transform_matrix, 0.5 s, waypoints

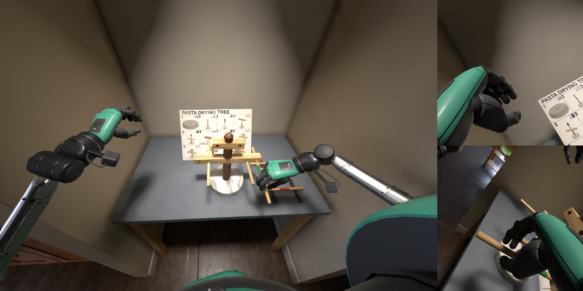R 345 -276 185, 11 24 -97, 20 95 25, 19, tips 15 30 124, 24 64 125, 7 64 125, -10 40 63, -21 39 57. L 547 134 402, 68 -39 -63, -60 19 -77, 20, tips 15 -30 125, 21 -64 125, 4 -64 125, -12 -65 122, -28 -67 109. Base. Head -15 40. Camera 93 -21 671, 72 -19 -67, -25 -97 1
right matrix: -0.974 0.202 0.107 0.345 0.222 0.946 0.235 -0.276 -0.054 0.253 -0.966 0.185; gripper: 0.019; thumb: 0.015 0.030 0.124; index: 0.024 0.064 0.125; middle: 0.007 0.064 0.125; ring: -0.010 0.040 0.063; little: -0.021 0.039 0.057
left matrix: -0.420 -0.605 0.676 0.547 -0.902 0.193 -0.387 0.134 0.103 -0.772 -0.627 0.402; gripper: 0.020; thumb: 0.015 -0.030 0.125; index: 0.021 -0.064 0.125; middle: 0.004 -0.064 0.125; ring: -0.012 -0.065 0.122; little: -0.028 -0.067 0.109
base: 0.000 0.000 0.000
head: -0.256 0.706

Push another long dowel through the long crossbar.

right matrix: -0.974 0.202 0.107 0.343 0.222 0.946 0.235 -0.281 -0.054 0.253 -0.966 0.202; thumb: 0.015 0.029 0.124; index: 0.023 0.065 0.125; middle: 0.006 0.064 0.125; ring: -0.010 0.040 0.066; little: -0.021 0.039 0.058
left thumb: 0.015 -0.029 0.125; index: 0.021 -0.065 0.126; little: -0.027 -0.068 0.109
